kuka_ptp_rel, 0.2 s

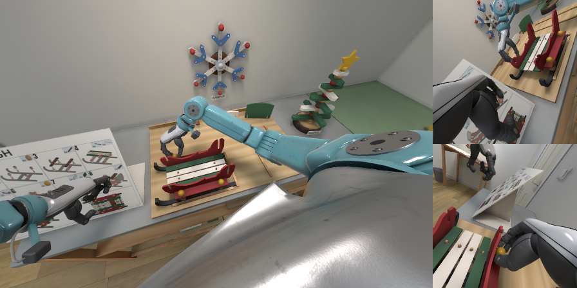R joints 40 24 -34 93 63 -77 -15, 474 -90 107, -20 14 -97, 57 82 0, 15, tips 15 32 124, 24 61 126, 7 62 125. L joints 69 61 -79 130 57 -55 28, 398 157 166, 0 -1 -100, -70 71 0, 27, tips 16 -18 107, 16 -76 108, 6 -43 74. Torso joints 364. Base. Head -35 52. Camera 111 -43 594, 51 -35 -79, -57 -82 0

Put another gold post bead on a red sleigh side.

R: PTP_REL {A1 -0.30, A2 -0.12, A3 -0.14, A4 -0.69, A5 -0.12, A6 0.60, A7 -0.65}
R: GRIP(0.0)
